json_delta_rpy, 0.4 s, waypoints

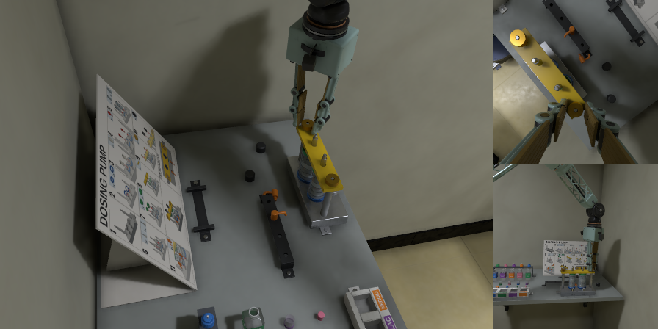R 311 -809 168, 0 0 -100, 69 -73 0, 37. Base. Camera 658 -42 885, -18 -66 -73, -98 22 4

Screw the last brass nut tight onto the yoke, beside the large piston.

{"arm": {"position": {"x": 0.1, "y": 0.2, "z": 0.2}, "rotation": {"roll": 0.0, "pitch": 0.0, "yaw": 36.8}}, "base": {"forward": -0.1, "left": 0.0, "turn_left": 0.0}}
